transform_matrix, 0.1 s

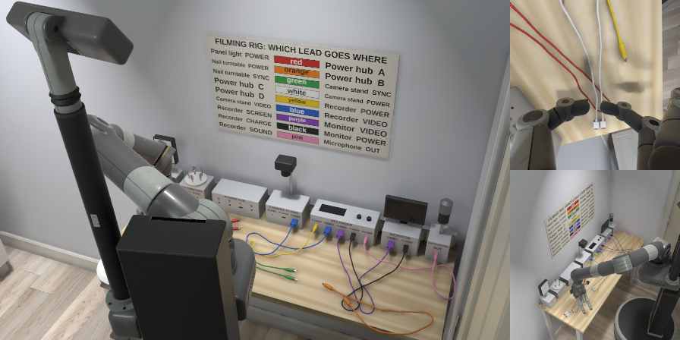R 556 299 64, 2 9 -100, -81 59 3, 16, tips 0 -21 158, 30 125 157, 0 18 160, -30 124 157. Base. Camera -809 -318 1312, 79 17 -59, 16 -99 -6
matrix: -0.589 -0.807 0.024 0.556 -0.803 0.589 0.090 0.299 -0.087 0.034 -0.996 0.064; gripper: 0.016; thumb: 0.000 -0.021 0.158; index: 0.030 0.125 0.157; middle: 0.000 0.018 0.160; ring: -0.030 0.124 0.157
base: 0.000 0.000 0.000

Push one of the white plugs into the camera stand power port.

matrix: -0.534 -0.846 0.016 0.556 -0.841 0.533 0.095 0.325 -0.089 0.037 -0.995 0.053; thumb: 0.000 -0.020 0.158
